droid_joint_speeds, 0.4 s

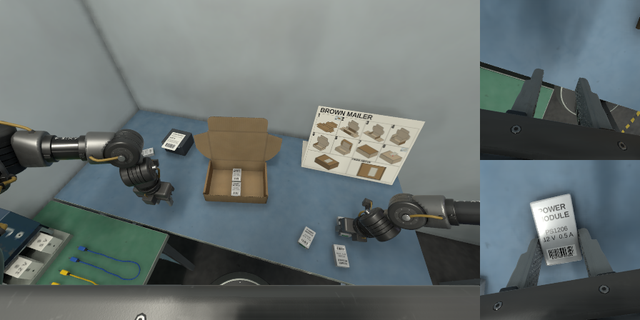R joints 65 64 -121 114 -32 -39 -45, 350 -414 18, 22 -4 -97, -17 -98 0, 44. L joints 79 43 -107 117 -71 -19 -26, 419 283 123, 3 0 -100, -14 -99 0, 40. Torso joints 863. Base. Head 0 52. Camera 125 0 752, 62 0 -79, 0 -100 0

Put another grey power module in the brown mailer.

[0.11, 0.09, 0.02, 0.18, -0.18, -0.05, 0.11, 0.68, 0.00, 0.00, 0.00, 0.00, 0.00, 0.00, 0.00, 0.63, 0.001, 0.000, 0.000, 0.000, 0.00, 0.00]
